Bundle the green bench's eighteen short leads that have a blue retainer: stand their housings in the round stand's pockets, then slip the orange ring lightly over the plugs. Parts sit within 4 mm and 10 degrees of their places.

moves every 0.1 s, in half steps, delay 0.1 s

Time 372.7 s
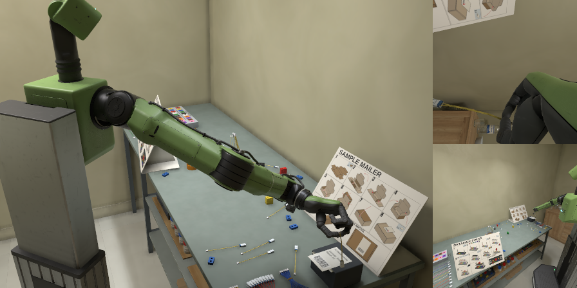C524 R592670469522544413595471509000t517539606i519551608m507543570r490541562e512614466

R543480465468484524500
R528490476476486519500
R513496488488492510500
R504498495
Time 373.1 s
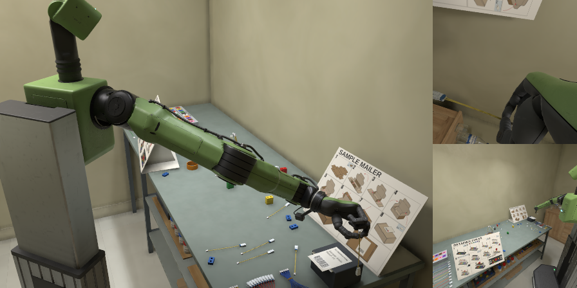C524 R600666462526528407597491524000t517539606i519551608m507543570r490541562e514611466

hold
R499500502500500500500
hold
hold
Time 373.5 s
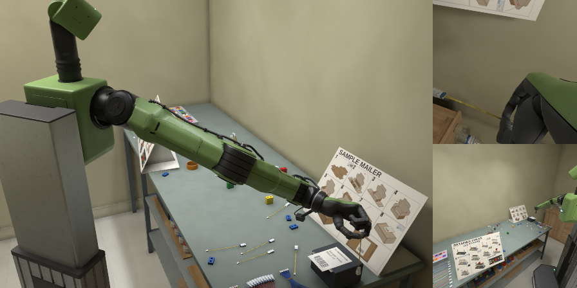C524 R600666462526528407597491525000t517539606i519551608m507543570r490541562e514611466

R498498499
hold
B500500503
B500500511
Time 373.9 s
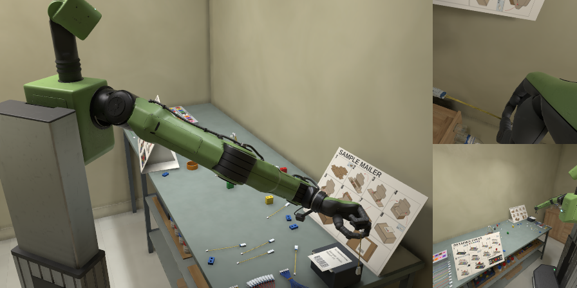C524 R600666462526527407597491524000t517539606i519551608m507543570r490541562e514610466

B500500524
R500500504 B500500537
B500500548
R498498504 B500500558
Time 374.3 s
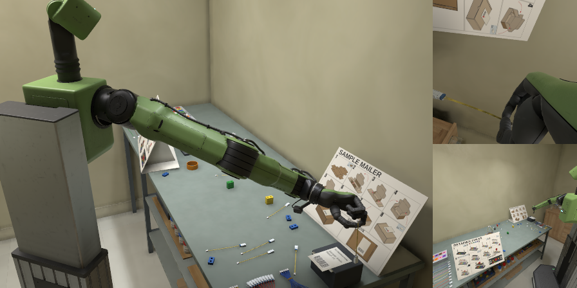C524 R603666478533528410594491532000t517539606i519551608m507543570r490541562e516610474

R498498504 B500500566
R498498504500498500500 B500500572
B500500576
B500500578
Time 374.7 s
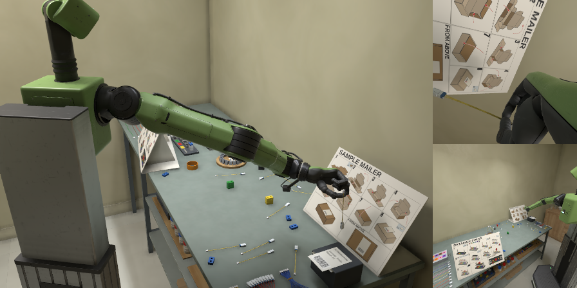C524 R605666515549528417587491548000t517539606i519551608m507543570r490541562e520610497

B500500578
B500500575
B500500571
B500500565
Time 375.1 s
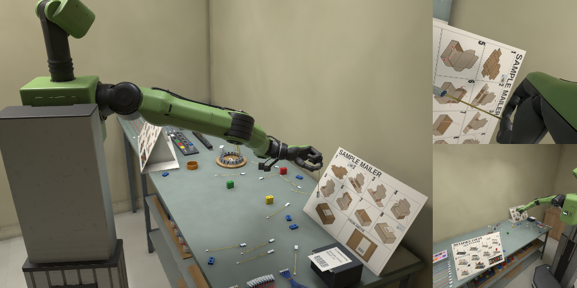C524 R595666568568527432572491569000t517539606i519551608m507543570r490541562e519610526

B500500557
B500500547
R501500497 B500500535
R502500496 B500500523
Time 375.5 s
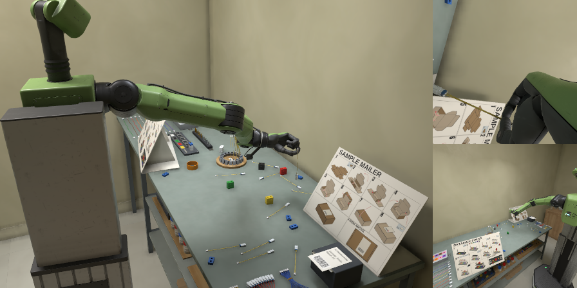C524 R583666599578527444560491580000t517539606i519551608m507543570r490541562e513610547

B500500511
R502500496 B504500503
B513500502
B523500505
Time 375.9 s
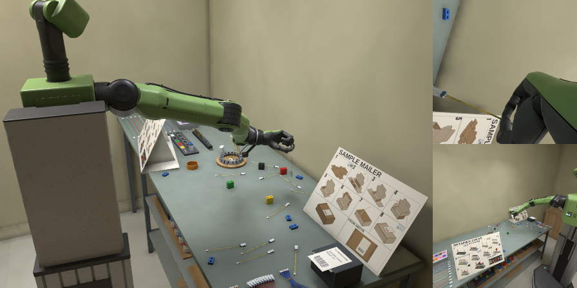C524 R580666605580528447557491581000t517539606i519551608m507543570r490541562e511610553

B533500509
B543500512
R497500504500502500500 B551501514
B558501516
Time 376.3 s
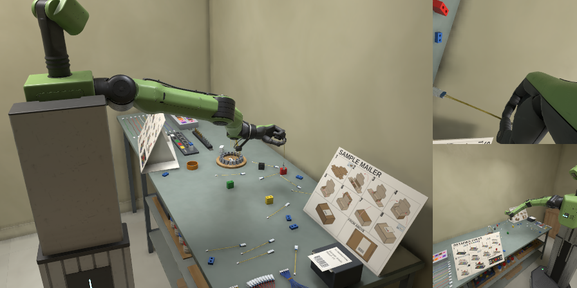C524 R574666621581528448556491583000t517539606i519551608m507543570r490541562e506610568

B563501516
B566501517
B568501518
R498498501 B569501518
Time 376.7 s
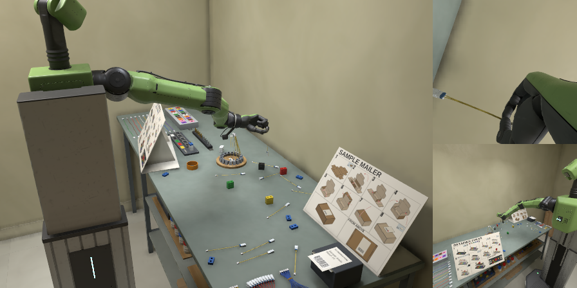C524 R558666660583528452552491585000t517539606i519551608m507543570r490541562e495611598

B568501517
B564501517
B560501516
B553501514
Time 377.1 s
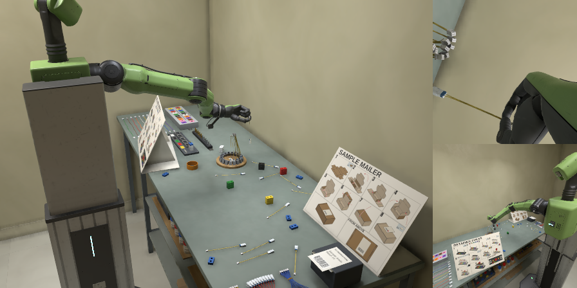C524 R541666695586527457547491588000t517539606i519551608m507543570r490541562e481611631

B546501511
B537501509
B528500506
B517500503
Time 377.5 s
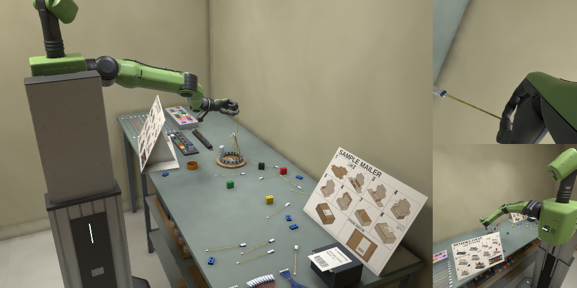C524 R529666719587527460544491589000t517539606i519551608m507543570r490541562e471611654

B507500502
hold
hold
hold
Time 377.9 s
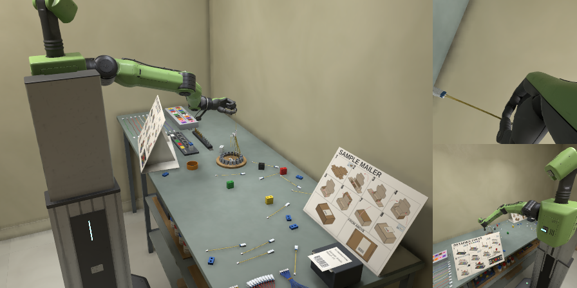C524 R528666721587528460544491589000t517539606i519551608m507543570r490541562e468611658

hold
hold
hold
hold
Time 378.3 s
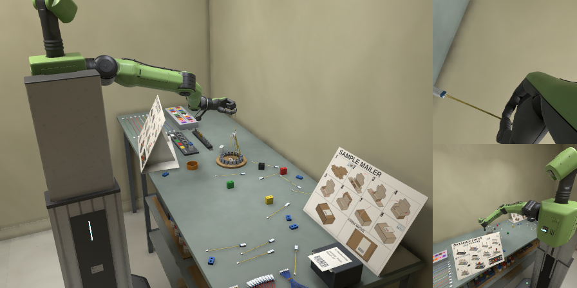C524 R527666722587528460544491590000t517539606i519551608m507543570r490541562e468611658

R493510492496512506500
R483524487491522512500
R462542488484528521500
R443552495480528526500
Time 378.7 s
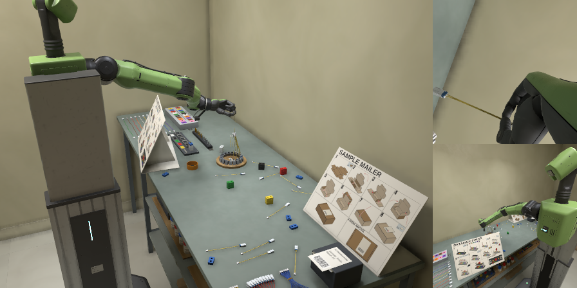C524 R526668720583530452551496586000t517539606i519551608m507543570r490541562e467616658

R435550502480520528500
R441538509483512523500
R464520507490506514500
R486508503
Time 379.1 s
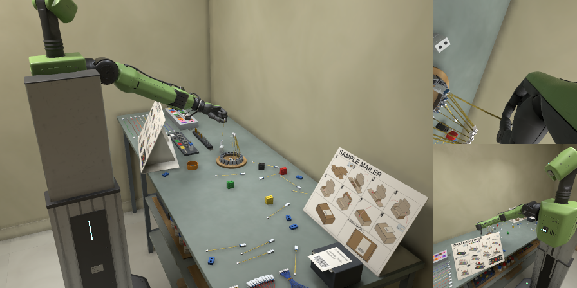C524 R512679720567536435562520576000t517539606i519551608m507543570r490541562e458629663

hold
hold
R500498500500500500500
hold
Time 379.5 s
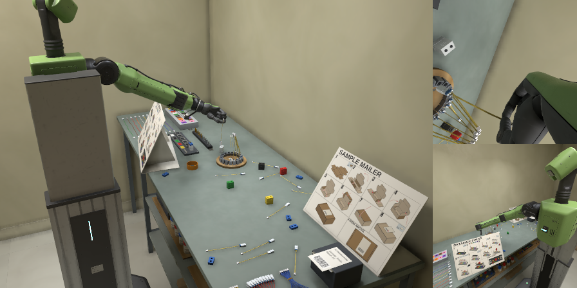C524 R511680720566537435562520575000t517539606i519551608m507543570r490541562e457630664

R502496499
R506494500502496495500
R510488498503488490500
R507482495502482487500
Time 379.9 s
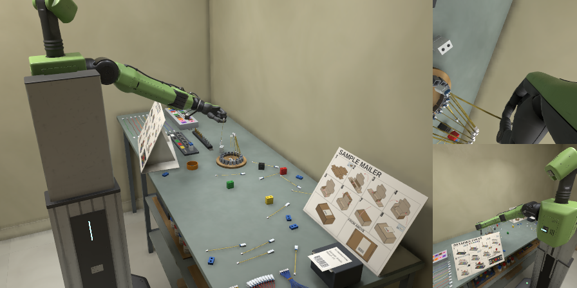C524 R512679720569536437561518577000t517539606i519551608m507543570r490541562e457629664

R500484487496478484500
R488496472491478486500
R484512455483482489500
R483526440478490493500
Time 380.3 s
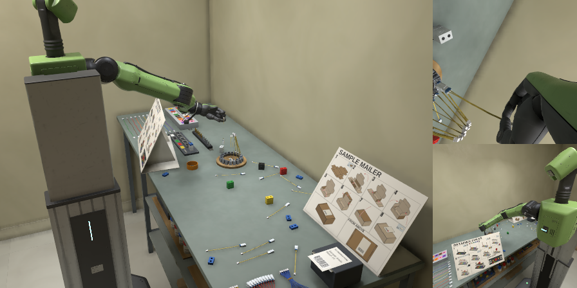C524 R512677716581526447550516585000t517539606i519551608m507543570r490541562e464624657

R489532434477498496500
R499536439478502499500
R508532452483504500500
R514528469488504502500
